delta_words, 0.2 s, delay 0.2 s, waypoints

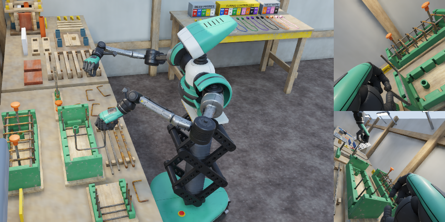R -362 1045 1888, -12 82 -56, -17 -57 -80, 9, tips 18 30 106, 18 64 108, 6 43 74, -10 40 66, -21 39 60. L -211 1021 1350, -17 98 -6, 93 18 31, 0, tips 17 -36 106, 19 -54 108, 7 -43 68, -10 -40 61, -20 -36 57. Base. Camera 1284, 4 55 83, 100 -7 0

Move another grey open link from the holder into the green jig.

R right 0 tipaway 0 close 1t500500500i500500500m501500500r500500500l500499500 L left 25 away 49 tipaway 0t504478485i504520484m500500501r500500500l501500500 B500500500
